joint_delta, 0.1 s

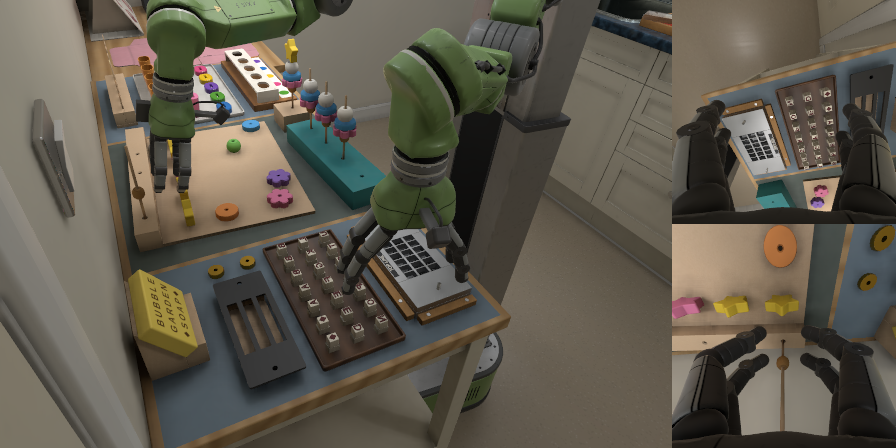R joints -29 24 39 32 144 99 87, 617 65 117, 24 1 -97, -3 100 1, 38, tips 18 -27 146, 18 27 146, -18 27 146, -18 -27 146. L joints 40 -33 76 66 125 141 -106, 347 425 148, 0 0 -100, 98 -18 0, 126, tips 18 74 147, 18 -74 147, -18 -74 147, -18 74 147. Torso joints 845. Base. Camera 581 799 576, -27 -72 -64, -94 34 2

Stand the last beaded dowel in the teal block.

R508561447470512468513493t500504501i500497500m500497500r500503500 B500500500
